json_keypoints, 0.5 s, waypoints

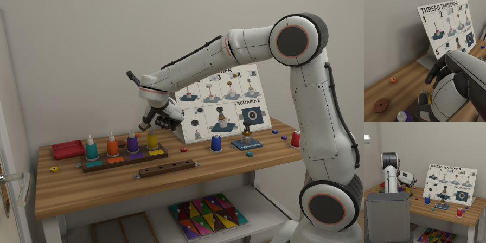R 709 -94 962, 57 -2 -82, -4 -100 0, 14, tips 25 42 154, 25 92 156, 9 62 103, -14 57 89, -31 56 79. Base. Camera -62 684 1378, 59 -73 -34, -78 -62 -2
{"arm": {"points": [640.6, -90.7, 1060.3, 710.1, -76.6, 962.0, 708.6, -110.5, 962.0], "thumb": [24.5, 41.5, 154.3], "index": [24.8, 91.6, 156.1], "middle": [8.6, 61.8, 103.4], "ring": [-14.1, 57.2, 88.9], "little": [-31.1, 56.1, 79.3]}, "base": [0.0, 0.0, 0.000]}

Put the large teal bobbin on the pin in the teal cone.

{"arm": {"points": [490.1, -170.6, 1082.2, 556.7, -175.0, 981.0, 545.3, -207.2, 980.7], "thumb": [24.6, 41.1, 154.4], "index": [24.9, 91.4, 155.8], "middle": [8.3, 61.6, 104.8], "ring": [-14.1, 57.1, 93.9], "little": [-29.7, 55.0, 84.9]}}
